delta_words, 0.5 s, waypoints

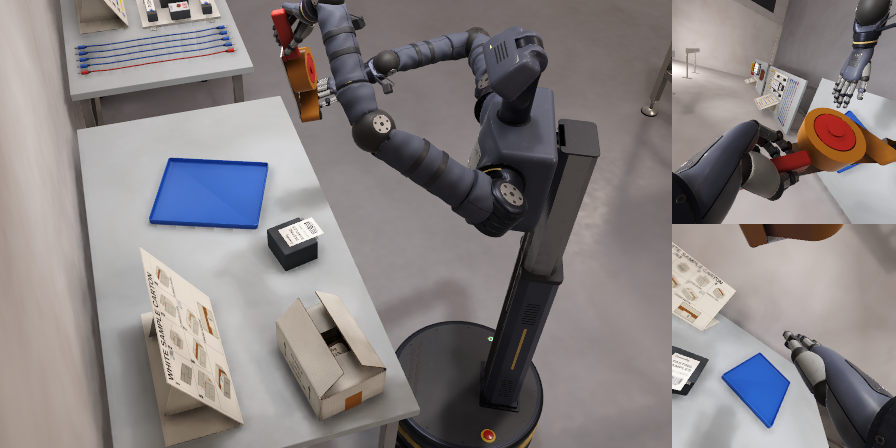R 4 1308 1746, -39 91 -11, -88 -41 -23, 30, tips 56 103 75, 27 144 97, 4 153 102, -18 145 97, -40 124 84. L -100 970 1561, -51 85 -9, 11 -3 -99, 15, tips 18 -28 124, 27 -58 124, 4 -59 124, -11 -45 112, -22 -47 105. Base. Camera 1648, 1 71 70, 100 -2 0

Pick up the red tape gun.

R right 0 close 1i500499500m500500500r501500500l500500500 L right 54 up 34 away 9 cw 19 tipleft 9 close 15t500463484i492520491m500505498r502509492l501501500 B500500500
